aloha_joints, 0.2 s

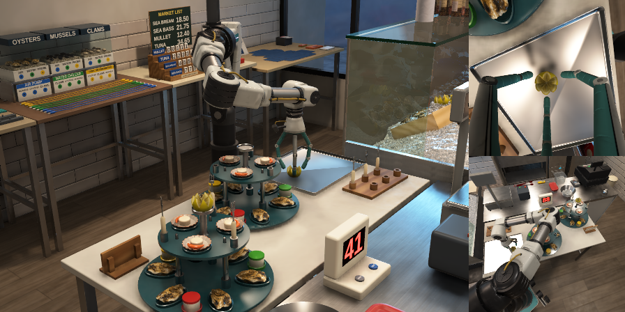R joints 70 67 -89 121 -107 79 131, 358 -242 35, 0 0 -100, -26 97 0, 69, tips 0 -41 199, 35 21 199, -36 21 200. Torso joints 477. Base. Camera 763 -2118 820, -30 88 -36, 95 31 -2
[1.221, 1.165, -1.559, 2.117, -1.863, 1.384, 2.287, 0.40, 0.000, -0.041, 0.199, 0.035, 0.021, 0.199, -0.036, 0.021, 0.200, 0.477, 0.000, 0.000, 0.000]

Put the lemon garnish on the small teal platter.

[1.205, 1.160, -1.565, 2.108, -1.881, 1.368, 2.287, 0.36, 0.000, -0.038, 0.199, 0.031, 0.019, 0.199, -0.032, 0.019, 0.200, 0.477, 0.000, 0.000, 0.000]
